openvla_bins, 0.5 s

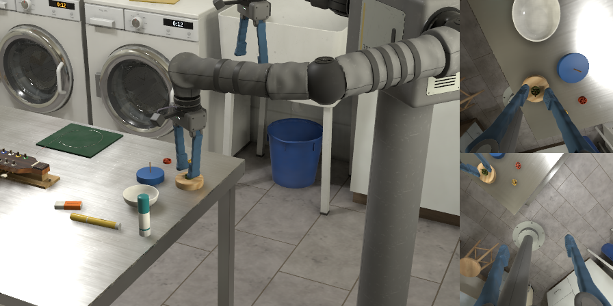R 58 -249 2028, -1 90 43, -42 -40 81, 124. L -102 36 1880, -1 90 44, -57 -37 74, 34. Camera 1748, 1 -90 -44

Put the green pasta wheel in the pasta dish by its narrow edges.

128 128 128 128 128 128 255 128 137 132 128 128 128 70
